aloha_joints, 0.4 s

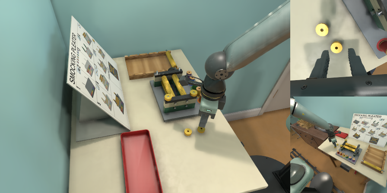R joints 4 25 -12 116 7 39 10, 476 -110 62, 1 0 -100, -51 -86 0, 34. Torso joints 458. Camera 761 275 612, -15 -69 -71, -98 22 -1
[0.076, 0.430, -0.204, 2.030, 0.131, 0.687, 0.177, 0.31, 0.458]

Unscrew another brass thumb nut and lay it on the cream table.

[-0.058, 0.395, -0.420, 1.978, 0.221, 0.813, 0.889, 0.31, 0.458]
